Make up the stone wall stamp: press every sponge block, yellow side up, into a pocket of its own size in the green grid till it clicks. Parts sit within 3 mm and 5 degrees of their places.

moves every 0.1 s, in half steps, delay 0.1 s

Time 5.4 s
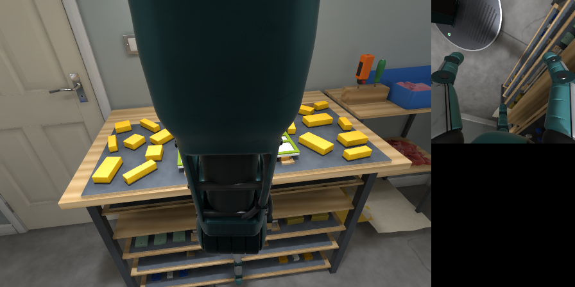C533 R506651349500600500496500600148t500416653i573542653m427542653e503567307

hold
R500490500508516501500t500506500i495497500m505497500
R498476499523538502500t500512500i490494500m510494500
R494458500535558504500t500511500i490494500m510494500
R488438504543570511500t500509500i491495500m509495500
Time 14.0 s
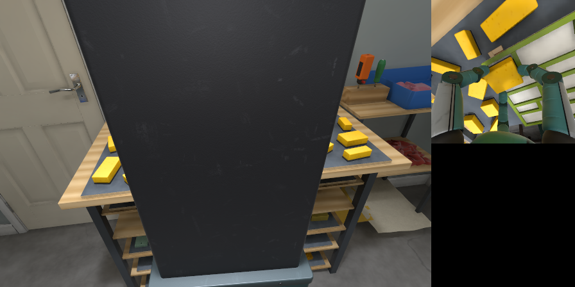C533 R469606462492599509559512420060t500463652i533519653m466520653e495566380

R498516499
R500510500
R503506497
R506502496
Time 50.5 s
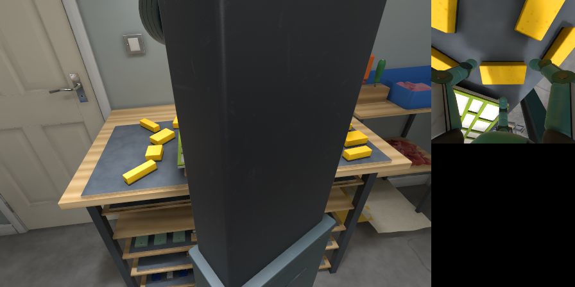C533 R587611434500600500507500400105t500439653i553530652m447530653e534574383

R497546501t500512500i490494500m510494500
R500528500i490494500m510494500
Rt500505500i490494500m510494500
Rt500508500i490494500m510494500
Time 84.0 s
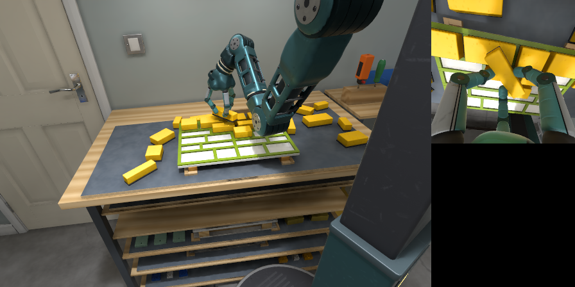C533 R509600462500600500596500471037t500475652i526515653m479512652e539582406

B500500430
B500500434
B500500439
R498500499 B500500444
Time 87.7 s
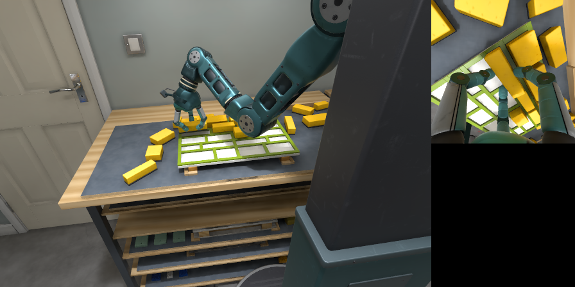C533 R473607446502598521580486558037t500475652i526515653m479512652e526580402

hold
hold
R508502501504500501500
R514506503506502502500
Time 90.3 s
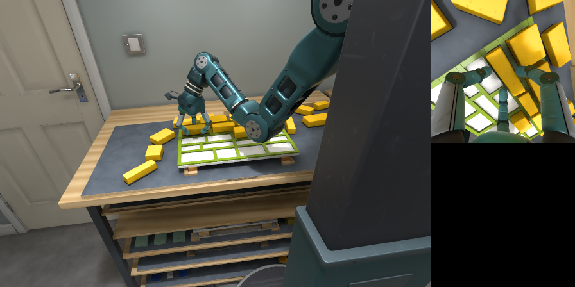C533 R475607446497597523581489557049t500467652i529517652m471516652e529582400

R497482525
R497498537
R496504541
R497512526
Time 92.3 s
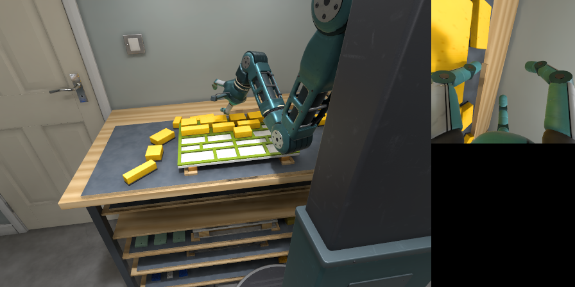C533 R510594484469549581505415553089t500447652i546526652m454526653e548588395

R581498570520470416500
R584498560518470415500
R590498545514468414500
R595498530510468414500
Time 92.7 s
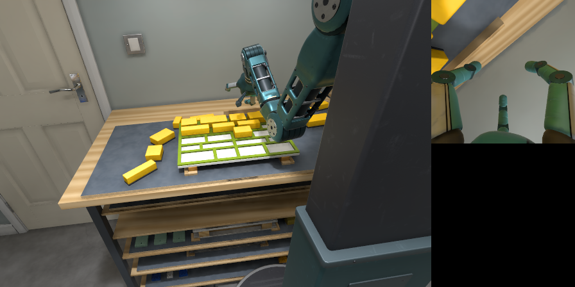C533 R528595497480553582443425535089t500447652i546526652m454526653e547585402

R596498516503466416500
R595498502494464417500
R594496492484460420500
R590496486474456425500
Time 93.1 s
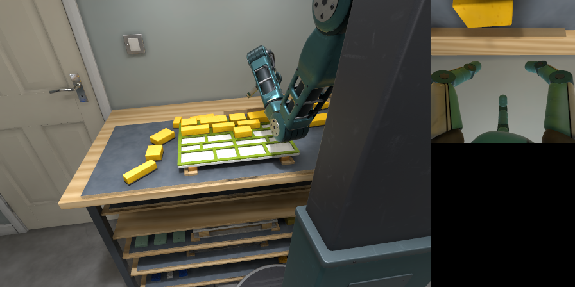C533 R549594498493564576405473513089t500447652i546526652m454526653e550586401

R585500484460454434500
R580502484450452444500
R574506489441450457500
R572510494432448469500
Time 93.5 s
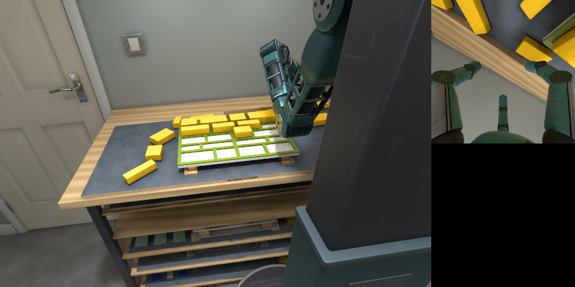C533 R566596494501588548403513478089t500447652i546526652m454526653e554583408

R575514504430444481500
R579522510436442489500
R584538515455444494500
R581550519475450497500
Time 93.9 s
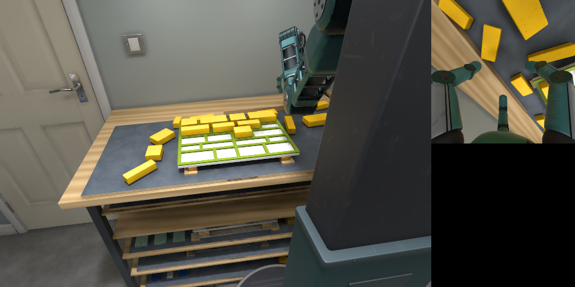C533 R583601495500600505423503437089t500447652i546526652m454526653e564574422

R557552512490466498500
R530544506498484499500
R508528503503494499500
R499510502
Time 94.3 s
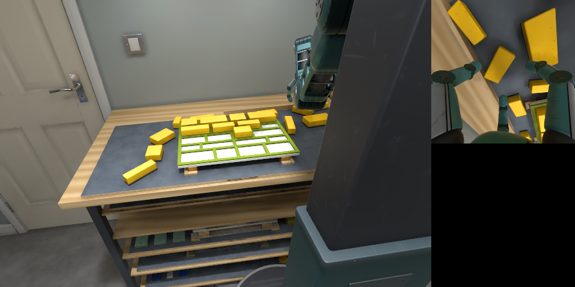C533 R592610497500600499434499425089t500447652i546526652m454526653e568573422

hold
hold
hold
R500526500t500506500i495497500m505497500
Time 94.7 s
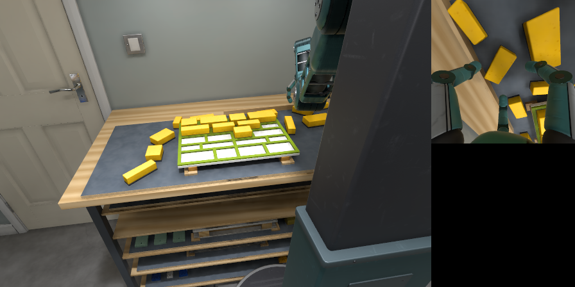C533 R592610497500600500434500425089t500447652i546526652m454526653e568573422

R498548499500498500500t500511500i490494500m510495500
R498546499t500512500i490494500m510494500
R500528500t500512500i490494500m511494500
R501512498500500500500t500512500i490494500m511494500
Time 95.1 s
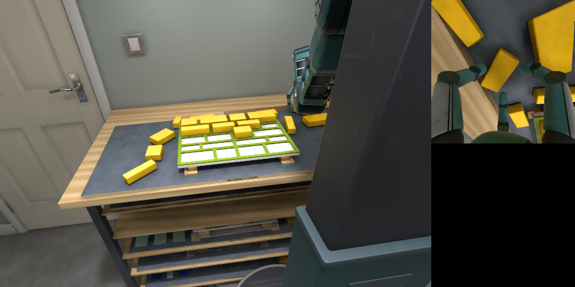C533 R591619497500600500435500424064t500460653i535520652m465520653e568575420

R501504498t500512500i490494500m511494500
Rt500499500i490494500m500500499
Rt500503499i497498500m503498499
Rt500508497i495497497m508495497
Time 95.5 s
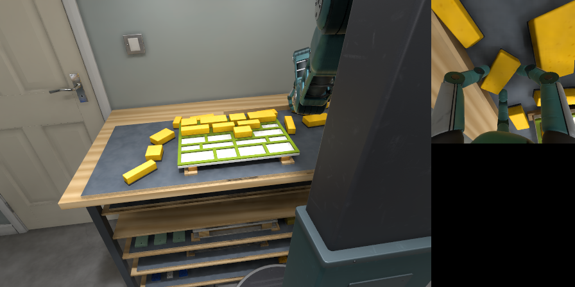C533 R591619497500600500435500424056t500462653i530517654m469518653e568575420

R497494501t500510498i493496497m509495498
R492462497t500509498
R484426490500498500500
R459410472502494501500
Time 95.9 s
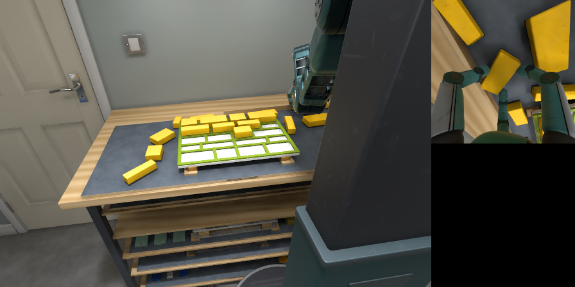C533 R590612496500600500435500424054t500463653i530517652m471517653e567575421

R433414456504488501500
R407444441504484501500
R393478431503482503500
R389498426503480503500
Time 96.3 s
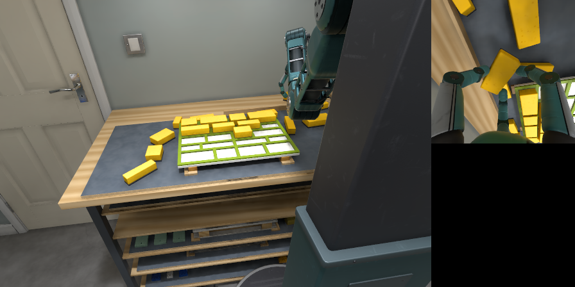C533 R572599484499600504444503417054t500463653i530517652m471517653e560580414

R389502426504478501500
R386502427506476502500
R386500427506474502500
R387500425506472502500
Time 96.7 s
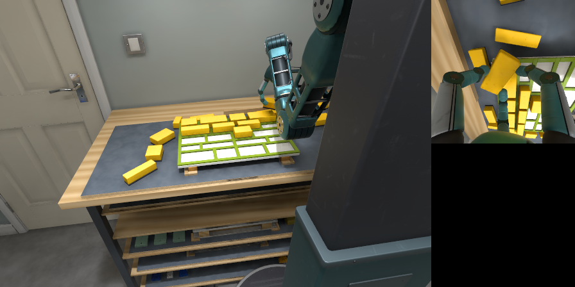C533 R548599469497600509459507409054t500463653i530517652m471517653e552587400

R386502427506470502500
R386502427506468500500
R386502427506466500500
R387502425506464500500
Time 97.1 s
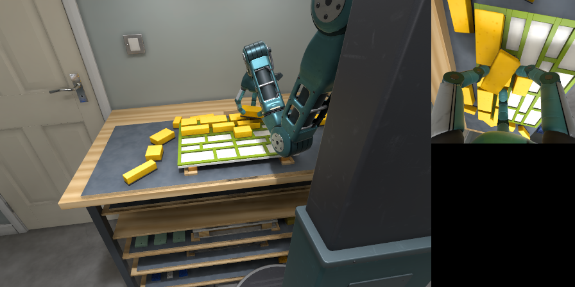C533 R524599453495599513481512403054t500463653i530517652m471517653e547590387

R388502427507462498500i494495498m507497498
R393506431507464498500i494495498m507497498
R407516441505468498500i494495498m507497498
R440532459501478498500i494495498m507497498
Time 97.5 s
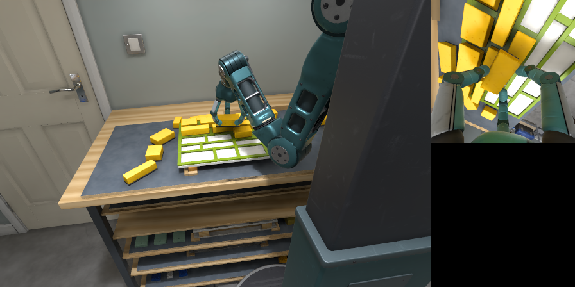C533 R502601439494598517507518402054t500463653i530517652m471517652e544591380

R475542482i494495499m507497498
R493530495499498502500i494495499m507497498
Ri494495498m507497498
Ri494495498m507497498
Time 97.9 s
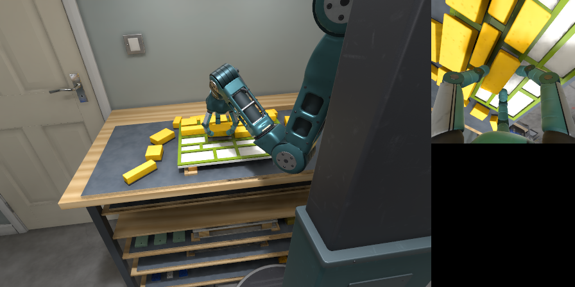C533 R499607436493598517510518402054t500463653i530517653m471517652e546592377

Ri494495498m507497498
Ri495495498m507497498
Ri495495498m507497498
R502502501i494495498m507497498
R499508502499498502500t500509498i494495498m507497498
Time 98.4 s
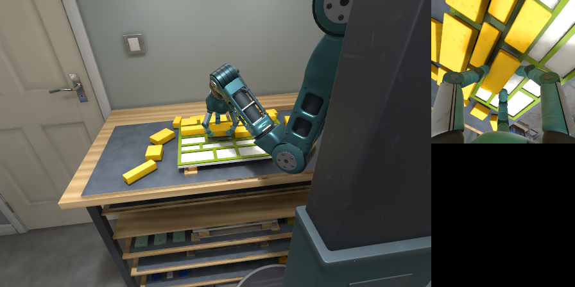C533 R498607436493598517510518402054t500463653i530517653m471517652e546592377

R499514504i494495498m507497498
R499514502i494494498m507497498
R500510500i494494498m507497498
R503506497i494494498m507497498
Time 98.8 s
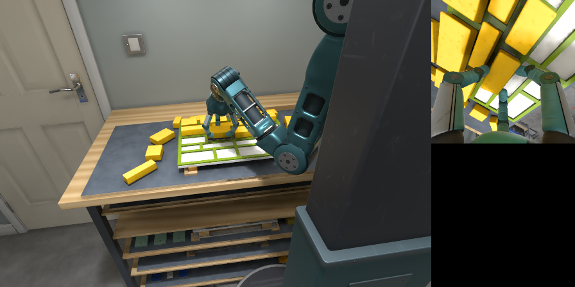C533 R498609437492598516511517402054t500463653i530517653m471517652e548592376

R506502496i494494498m507497498
R501504496499500496500i494494498m507497498
R496506499499502491500i494494498m507497498
R496506499501502492500i495495498m506498498
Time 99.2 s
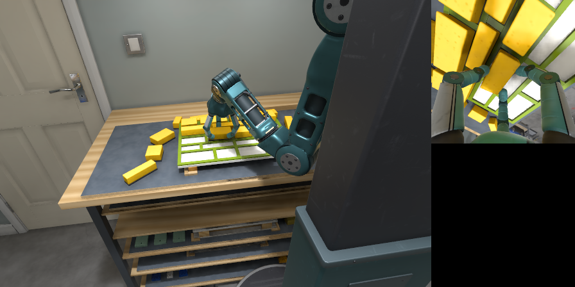C533 R499610436494598517511517402053t500463653i530517653m471517652e547592376

Ri495495498m506498498
Ri495495498m506498498
R501500498i496495498m506498498
Rt500507498i497496499m504498499
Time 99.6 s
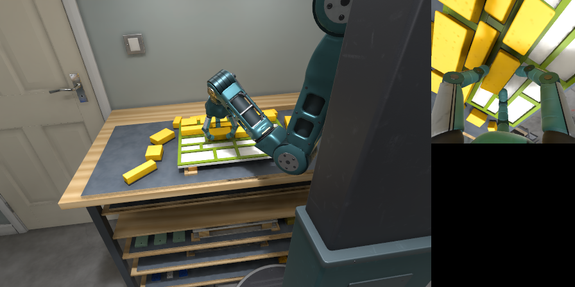C533 R498610436497598517511517402053t500463653i529517652m471517652e547592376

R501500498498500499500t500503500i499499500m501499500
R499500497t500499500i501500500m499500500
Rt500499500i501501500m499501500
Rt500499500i502501500m498501500
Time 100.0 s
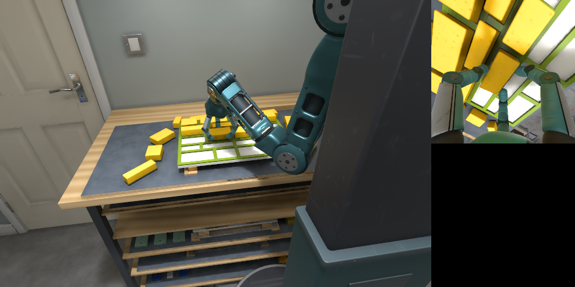C533 R498610436497599517511517402056t500460654i530517652m471517652e547592376

R500500500t500499500i503502500m497502500
R500498500t500497500i504502500m496502500
R500482500t500497499
R501466503
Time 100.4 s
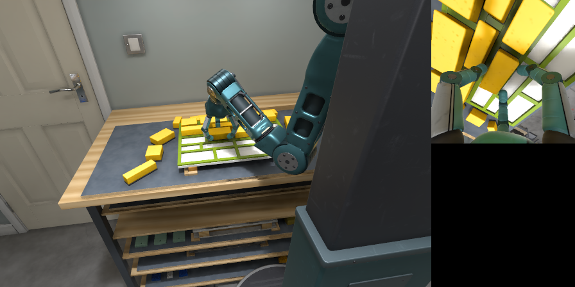C533 R498609436497599516511517402063t500457653i533519652m467519652e546592377

R498470516t500501500i501501500m499501500
R495484530t500502500
R496498541501500498500t500503500m499501500
R494506545
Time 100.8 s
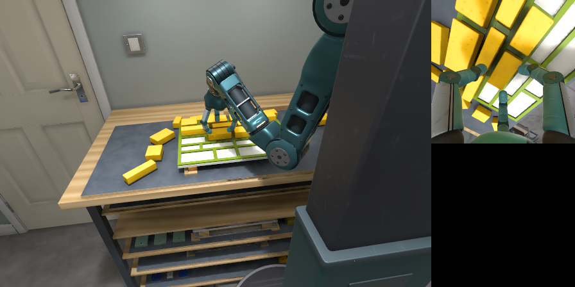C533 R498605441498599516511517402064t500458653i534520652m466520652e542591381

R497512531
R498516510
R501512498
hold
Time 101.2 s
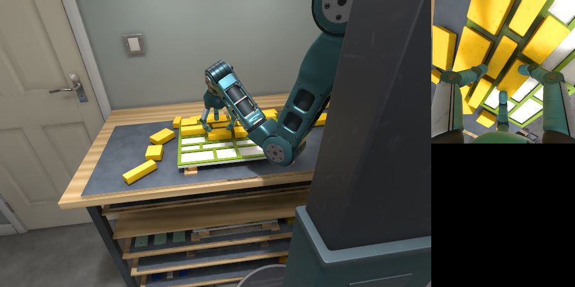C533 R497607445498599517511517402063t500459653i534520652m465520652e541590383

Ri501501501
Rm499500501
R496504501t500498500i504502501m497502501
R479490516498496499500t500496500i507504501m494503501
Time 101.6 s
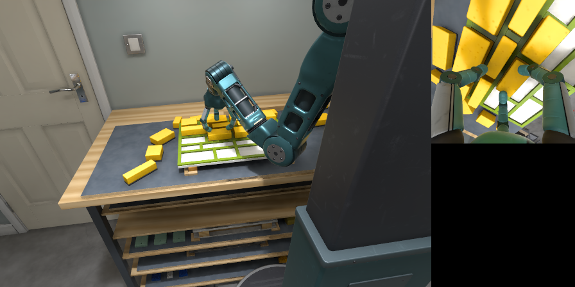C533 R497607446498599517511517402064t500459653i534520652m465520652e541590383

R458476534497492501500i508504501m493504501
R433480556495488502500i504502500m496502500
R412492572492484504500i500500499m500500499
R404498582492480504500i498499500
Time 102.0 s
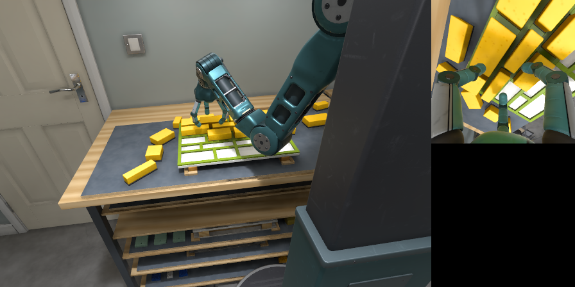C533 R484604456496599512520513403075t500455653i541523653m460523653e530584394

R404498582492480505500
R404500582493480508500
R406504579493482508500
R412512572495484507500
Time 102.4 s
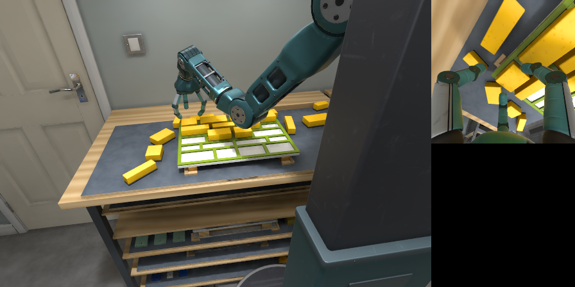C533 R463604473491600504533507406073t500455653i539523653m461523652e517570410

R423520566498488506500
R444528548498492506500
R466530528
R484522514501498503500
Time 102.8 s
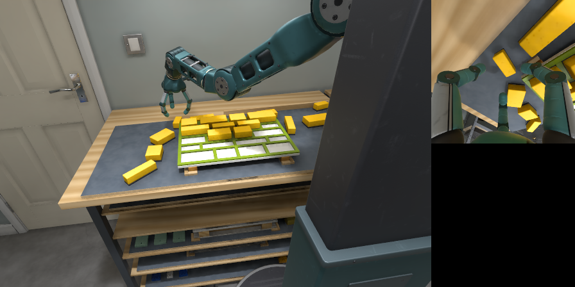C533 R451610484489599500539505408073t500455653i539522653m461523652e509556419

hold
hold
hold
R500502500
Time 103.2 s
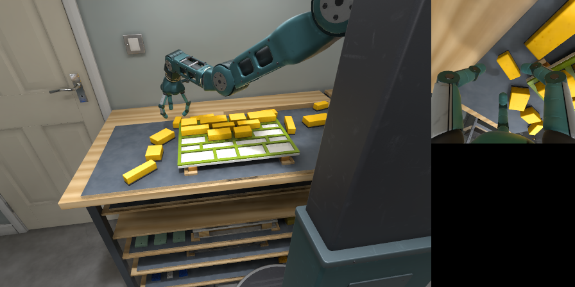C533 R450611484488599501540506408073t500455653i539522653m461523652e509555420

hold
hold
hold
R501526498500496500500t500505500i496498500m503498501
R503550499500494500500t500511500i491495500m508495501
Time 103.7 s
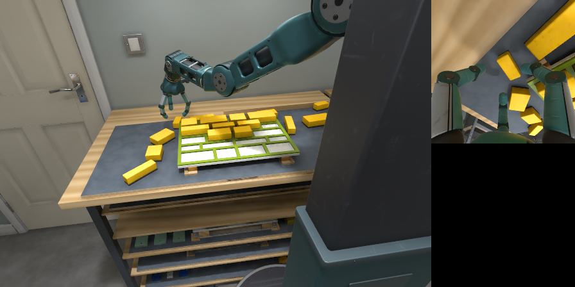C533 R450611484488599501540506408073t500455653i539522653m461523652e509556420

R503548499t500513499i489494499m510494500
R500528500t500513500i489494500m511494500
Rt500513500i489494500m511494500
Rt500512500i489494500m511494500
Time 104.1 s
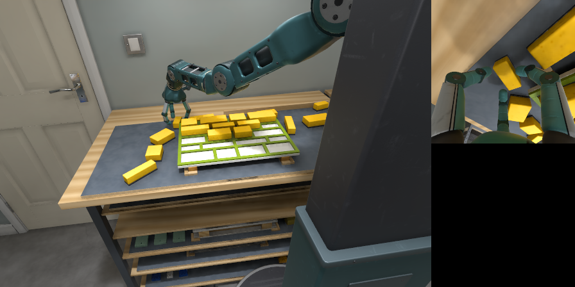C533 R450620484488599501542506409045t500471653i527516653m472516653e509555420

R501500498t500501499i500500499m511493499
Rt500503498i494496497m503498498
Rt500506497i488493495m505498497
R502494501i489494496m505497496
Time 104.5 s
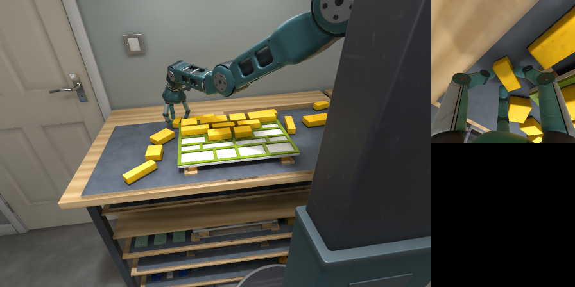C533 R450620484488599501542506409037t500476652i527515653m478513653e509556420

R511462500502502501500
R523428496502506501500
R550418486502514501500m505497498
R574424478502520501500
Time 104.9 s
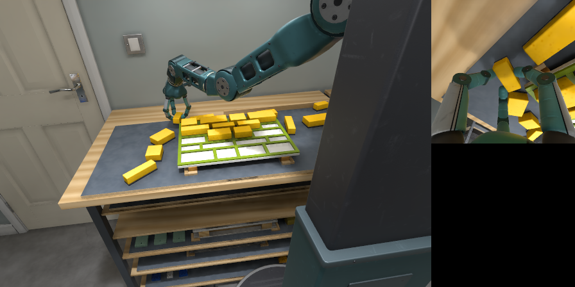C533 R453610483488599503539507408036t500477652i526515653m478512651e513562417

R598446472502528501500
R618468468504538499500
R629488466506546502500
R632496465508550503500
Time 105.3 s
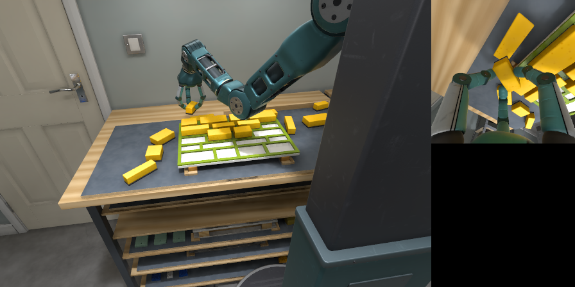C533 R475600477487599509516511402036t500477652i526515653m478512651e525576408

R633500463507554505500
R633502463506556506500
R633502463505558508500i489495496
R633502463505560510500i489495496m505498499
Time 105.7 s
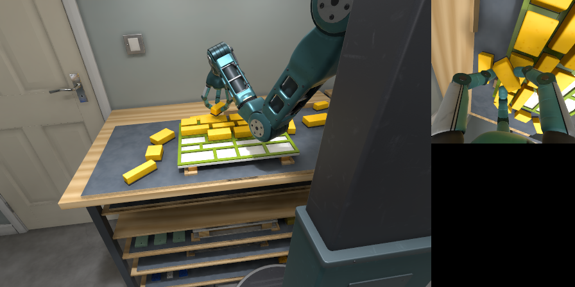C533 R504599470487597520476516404036t500477652i526515653m478512651e539586396

R634502464505560510500i489495496m505498499
R634502464506560513500i489495496
R629504466505558515500i489495496m505498498
R622506468502554513500i489495496m505498498
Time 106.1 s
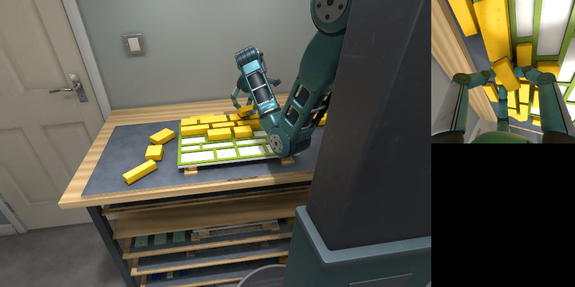C533 R532600462488595530437515424036t500477652i526515653m478513652e550591385

R592520476500540511500i488496496m505498498
R549538488501522504500i488496496m505498498
R517536495i488496496m505498498
R504518499i488496496m505498498
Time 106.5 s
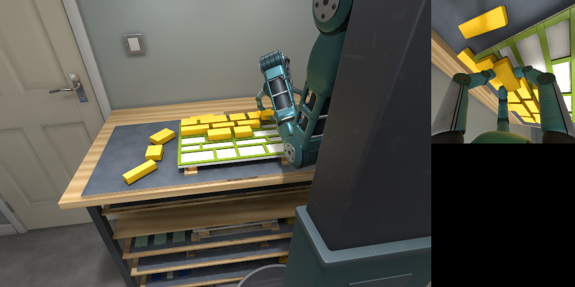C533 R548605458489594533419511442036t500477652i526515653m478513652e555593378

R500504500500502500500i488496496
Ri488496496
Ri488496496
Ri488496496
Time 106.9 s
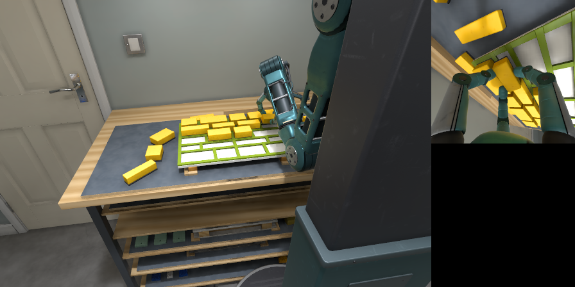C533 R548606458489594533419511442036t500477652i526515653m478513652e555593378

Ri488496496
R502504501499498497500i488496496
R503512503498496495500i488496496
R503516503i488496496
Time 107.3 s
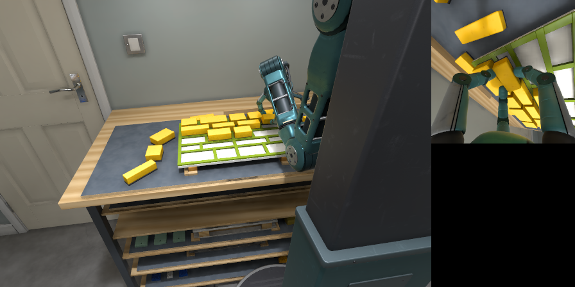C533 R548607458490594532420512441036t500477652i526515653m478513652e555593378

R502512501499498497500i488496496
R503508497i488496496
R504504495i488496496
R501504496501502496500i488496496
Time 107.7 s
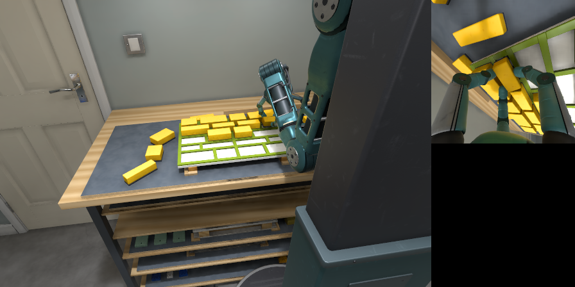C533 R549609458491594532421512440036t500477652i526515653m478513652e556593376

R498506499502504490500i488496496
R496506499500504489500i488496496
Ri488496496
Ri488496496
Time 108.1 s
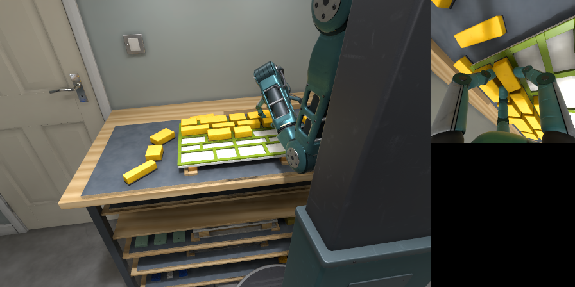C533 R549610458497595532420517442036t500477652i526515653m478513652e555593376

Ri488496496
Ri489496496
Rt500502499i495498498m502499499
R500502500501500498500t500499500i501500500m499500500
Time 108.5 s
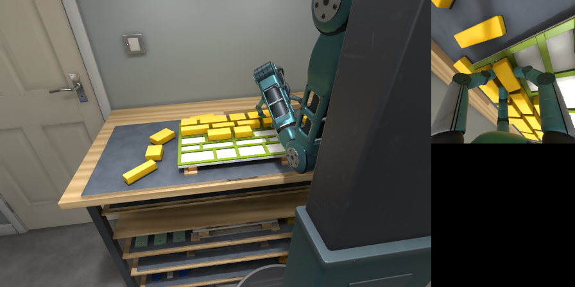C533 R549610458497595532420517442036t500477652i526515653m478513652e555593376

hold
Rt500498500i501501500m499501500
Rt500497500i502501500m498501500
Rt500496500i503502500m497502500
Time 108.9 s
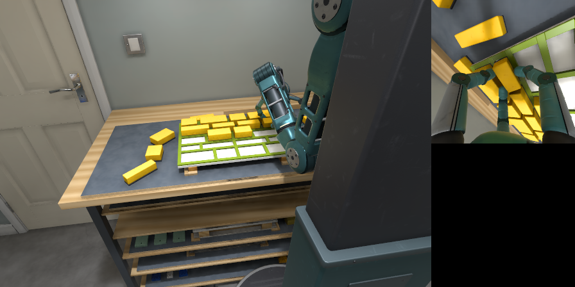C533 R549610458498595533420518442040t500475652i528516653m477513652e555593376

R501486498t500492500m494503500
R500460500499500502500i500500499m495503501
R499456508m498501501
R497474520i498499500
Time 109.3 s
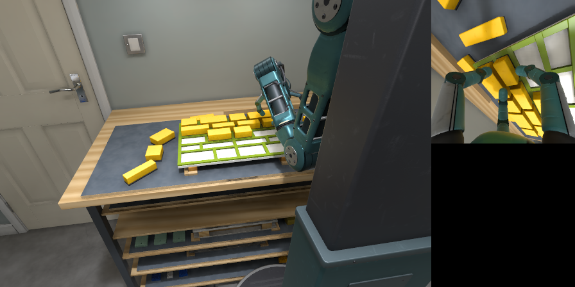C533 R549604458497595532420517442050t500467652i529517652m471517652e554592380

R493492531
R490502539t500500501
R493510531
R497518514
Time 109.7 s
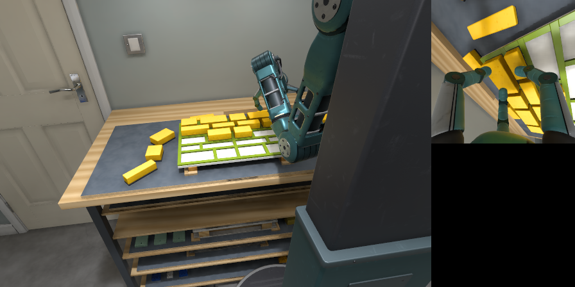C533 R547604465497595532420517442049t500467653i528516653m472516653e552591386

R499518502
hold
hold
Ri503502501
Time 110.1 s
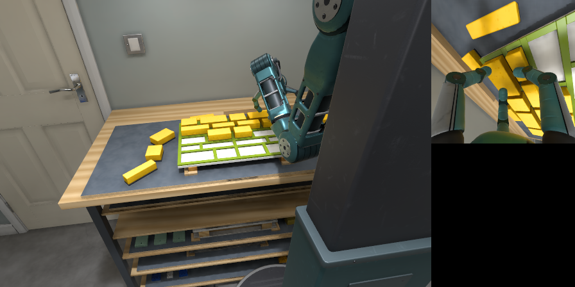C533 R547606465497595532420517442047t500467653i526515652m472516653e552591385

Rt500501500i504502501
R501492515498498499500t500495500i510505502m495503500
R505470534492498499500t500489500i516509501m490506500
R507468562478498496500t500489500m490506500
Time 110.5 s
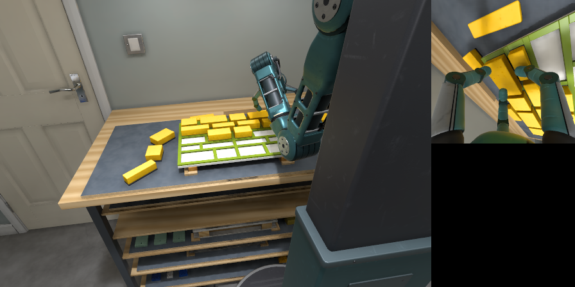C533 R547603468497596529421516441060t500462653i534520653m468519653e551590391

R508484588463496495500i505503500
R512500602455494494500
R513516594460494494500i498499500
R511528581468496495500
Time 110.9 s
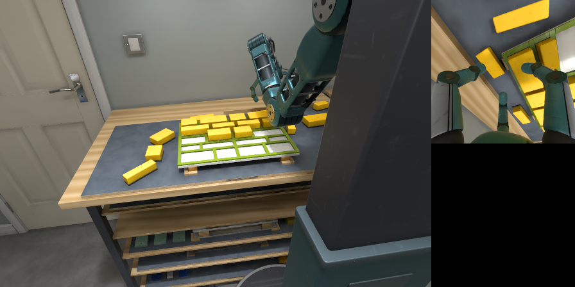C533 R550603487501600500423501436073t500455653i540523653m461522653e547576419

R508536560477496498500
R507540534487498500500
R501534515
hold
